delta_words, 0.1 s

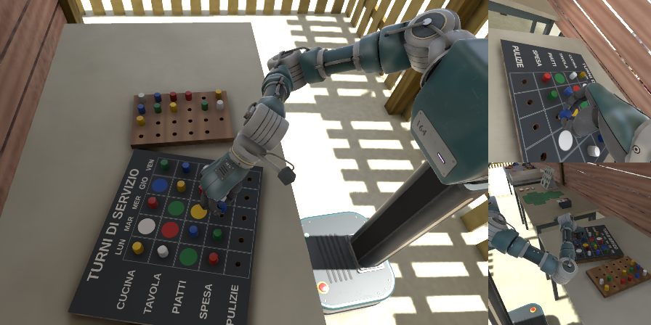R -6 643 321, 0 100 -1, -83 -1 -56, 13, tips 15 32 124, 24 60 126, 6 59 125, -10 43 56, -22 42 51. Base. Camera 715, 6 82 57, 100 -7 0

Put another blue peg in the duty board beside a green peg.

R down 3 tipaway 0 close 13t501510497i499494498m500496499r500500500l501499501
